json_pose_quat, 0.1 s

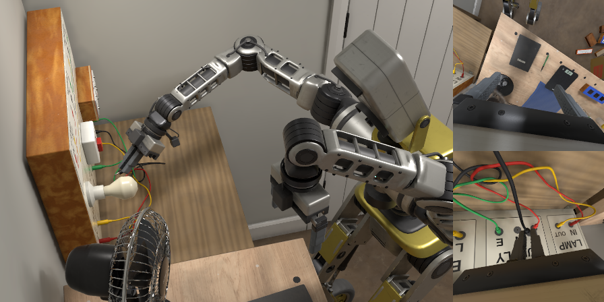R 563 -457 119, 75 7 -65, -9 100 0, 10. L 437 162 472, 0 0 -100, 0 100 0, 110. Base. Camera 870 705 1367, -33 -61 -72, -87 50 -2
{"right": {"position": [0.563, -0.457, 0.119], "rotation": [0.415, -0.042, 0.908, 0.019], "gripper": 0.010}, "left": {"position": [0.437, 0.162, 0.472], "rotation": [0.001, -0.001, 1.000, 0.000], "gripper": 0.110}, "base": [0.000, 0.000, 0.000]}

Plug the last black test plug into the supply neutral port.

{"right": {"position": [0.573, -0.465, 0.114], "rotation": [0.415, 0.032, 0.909, -0.016], "gripper": 0.000}}
